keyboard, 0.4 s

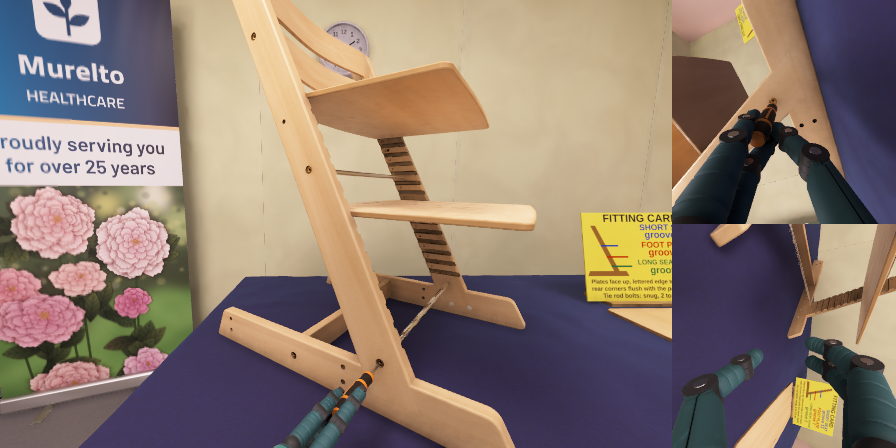R 422 141 247, -17 49 85, -11 -87 48, 46, tips 0 -32 145, 12 31 147, -12 32 146. L 0 289 324, 54 -3 84, -34 91 25, 0, tips 0 -8 148, 12 -35 158, -12 -9 155. Base. Head 5 7. Camera 363, 0 13 99, 100 0 0

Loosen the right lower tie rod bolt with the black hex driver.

L> w2 thumb 0 2 2 middle 0 0 1
